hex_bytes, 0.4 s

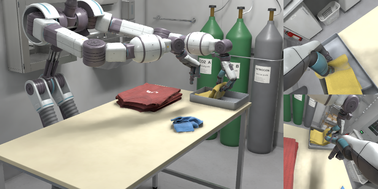R 274 595 2202, 0 100 -1, 92 0 40, 0, tips 81 108 104, 24 68 156, 8 54 93. L 480 676 2341, -34 90 26, -73 -43 53, 7, tips 18 -37 154, 29 -65 155, 6 -64 156. Base. Camera 764, 0 29 96, 100 0 0

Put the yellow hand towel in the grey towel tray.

800800800800800800FFF8007F380080D80D80080080080080578583B826808807FFF800800800800800800800800800800800800
